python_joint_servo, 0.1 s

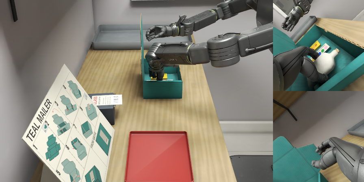R joints 37 61 -55 111 148 18 -3, 584 -180 173, 47 87 -14, 88 -46 10, 27, tips 13 20 104, 18 59 105, 4 59 105, -10 60 103, -24 61 92. L joints 82 29 -101 74 120 -50 -61, 554 58 36, 0 0 -100, 1 100 0, 53, tips 13 -4 105, 20 -70 105, 5 -70 105, -8 -34 48, -18 -34 43. Torso joints 679. Camera 570 1424 719, 5 -88 -46, -100 -5 -3
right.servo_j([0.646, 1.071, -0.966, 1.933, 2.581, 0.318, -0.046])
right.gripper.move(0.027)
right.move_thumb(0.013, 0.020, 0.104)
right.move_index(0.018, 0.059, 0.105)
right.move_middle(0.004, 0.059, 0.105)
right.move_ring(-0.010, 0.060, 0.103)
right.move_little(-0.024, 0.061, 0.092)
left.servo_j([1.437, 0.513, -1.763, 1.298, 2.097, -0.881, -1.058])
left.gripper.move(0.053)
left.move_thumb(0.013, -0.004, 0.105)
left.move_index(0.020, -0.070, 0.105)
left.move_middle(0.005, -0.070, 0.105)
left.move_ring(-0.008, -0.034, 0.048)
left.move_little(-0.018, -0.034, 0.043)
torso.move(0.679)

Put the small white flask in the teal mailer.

right.servo_j([0.643, 1.071, -0.963, 1.933, 2.577, 0.317, -0.044])
right.move_thumb(0.013, 0.019, 0.105)
right.move_index(0.018, 0.060, 0.105)
right.move_ring(-0.010, 0.059, 0.103)
right.move_little(-0.024, 0.062, 0.092)
left.servo_j([1.414, 0.499, -1.777, 1.272, 2.103, -0.859, -1.087])
left.gripper.move(0.039)
left.move_thumb(0.013, -0.018, 0.104)
left.move_index(0.020, -0.064, 0.105)
left.move_middle(0.005, -0.062, 0.104)
left.move_ring(-0.008, -0.035, 0.047)
left.move_little(-0.018, -0.034, 0.044)
